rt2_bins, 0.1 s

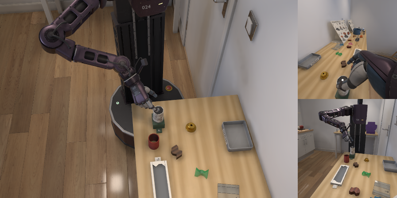R 472 -117 161, 19 62 -76, 96 -26 2, 40, tips 12 4 104, 12 75 105, 5 36 62, -9 34 56, -18 33 50. Base. Camera 1114 -356 1146, -55 18 -81, 33 94 -1

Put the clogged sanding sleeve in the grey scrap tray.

0 127 127 116 134 126 126 130 128 128 128 128 128 128 128 128 128 128 128 128 128 128 128 128 128 128
